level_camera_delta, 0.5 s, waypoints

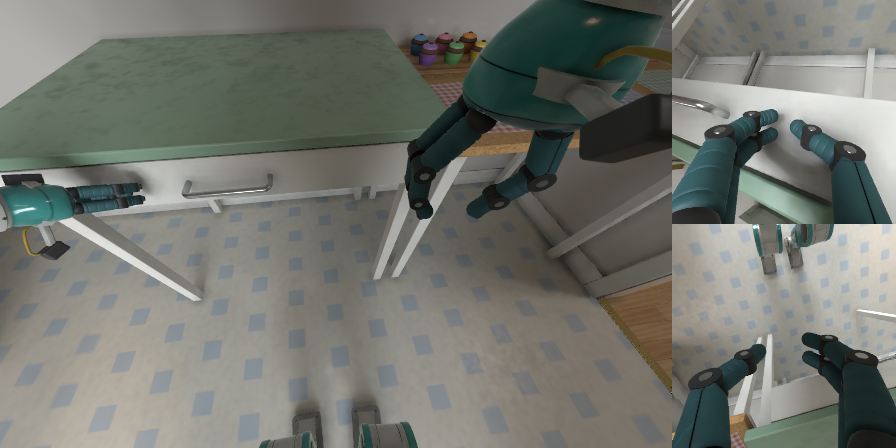R 118 171 151, -11 99 -3, -99 -10 8, 39, tips 0 -29 146, 12 27 147, -12 28 147. L -394 312 295, 31 60 74, -95 24 21, 12, tips 0 15 145, 12 -14 146, -12 -14 146. Base. Head -6 54. Camera 1033, 0 81 58, 100 0 0

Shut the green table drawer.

R500500500500500500501t500500500i500500500m500500500 L500500505500500500502t500502501i500500500m500499500 B500500500 E501500
